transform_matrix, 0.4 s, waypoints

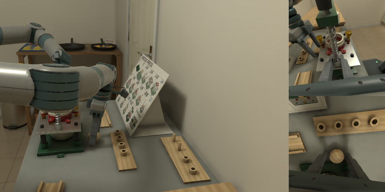R 584 -51 829, -16 4 -99, -25 -97 0, 66. L 461 94 916, -1 -83 -56, -100 1 0, 24. Base. Camera 536 -932 1326, 25 90 -35, 97 -25 4
right matrix: 0.955 -0.246 -0.163 0.584 -0.243 -0.969 0.041 -0.051 -0.168 0.000 -0.986 0.829; gripper: 0.066
left matrix: -0.010 -1.000 -0.010 0.461 -0.555 0.014 -0.832 0.094 0.832 -0.003 -0.555 0.916; gripper: 0.024
base: 0.000 0.000 0.000

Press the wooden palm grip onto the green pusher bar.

right matrix: 0.955 -0.246 -0.164 0.584 -0.243 -0.969 0.040 -0.051 -0.169 0.001 -0.986 0.829; gripper: 0.032
left matrix: -0.012 -1.000 -0.008 0.461 -0.556 0.014 -0.831 0.095 0.831 -0.005 -0.556 0.916; gripper: 0.014
